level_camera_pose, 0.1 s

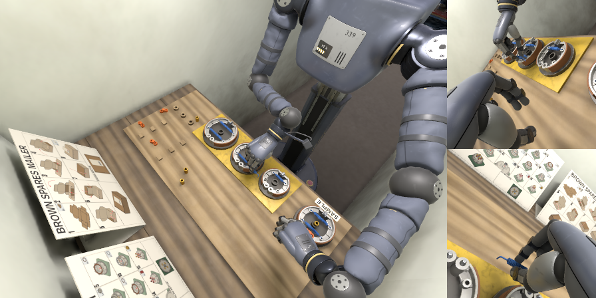R 134 698 378, -22 96 -19, -73 -29 -62, 0, tips 15 37 124, 16 56 126, 7 46 63, -10 43 56, -22 42 51. L 203 656 134, -17 97 17, 24 21 -95, 31, tips 15 -24 124, 24 -70 125, 7 -70 126, -10 -40 66, -22 -39 60. Base. Camera 800, 3 83 55, 100 -3 0
R533674344478596481427471438000t500500500i500500500m500500500r500500500l500500500 L551664284483597517524521405031t500500500i500500500m500500500r500500500l500500500 B500500500

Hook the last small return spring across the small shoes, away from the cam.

R545675339475595480428468438000t502514495i503486495m500499501r500499500 Li500501500r500500499
